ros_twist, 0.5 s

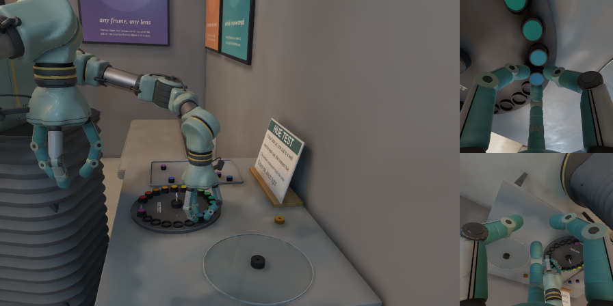R 361 -321 254, 0 0 -100, -30 95 0, 39, tips 0 -28 147, 24 14 147, -24 14 147. L 541 -35 31, 0 0 -100, 100 3 0, 20, tips 0 19 146, 16 -9 146, -15 -8 146. Base. Camera 676 -838 491, -7 94 -33, 99 9 5

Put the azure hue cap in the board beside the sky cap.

right_twist: {linear: {x: 0.000, y: 0.000, z: 0.000}, angular: {x: 0.00, y: 0.00, z: 0.00}}
right_gripper: {position: 0.040}
right_thumb: {thumb_x: 0.000, thumb_y: 0.000, thumb_z: 0.000}
right_index: {index_x: 0.000, index_y: 0.000, index_z: 0.000}
right_middle: {middle_x: 0.000, middle_y: 0.000, middle_z: 0.000}
left_twist: {linear: {x: 0.019, y: 0.119, z: 0.047}, angular: {x: 0.00, y: 0.00, z: -0.07}}
left_gripper: {position: 0.027}
left_thumb: {thumb_x: 0.000, thumb_y: 0.004, thumb_z: 0.000}
left_index: {index_x: 0.006, index_y: -0.003, index_z: 0.000}
left_middle: {middle_x: -0.004, middle_y: -0.002, middle_z: 0.001}
cmd_vel: {linear: {x: 0.000, y: 0.000}, angular: {z: 0.000}}
